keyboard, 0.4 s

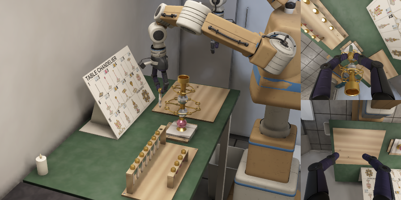R 308 671 1862, 0 100 0, -36 0 -93, 60, tips 0 -39 146, 0 38 147. L 41 703 1476, 6 100 3, -51 1 86, 13, tips 0 14 146, 0 -15 146. Base. Camera 934, 0 45 89, 100 0 0

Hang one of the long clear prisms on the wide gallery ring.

L> a1 r8 w47 e26 x13 thumb 0 -5 -2 index 0 7 -4
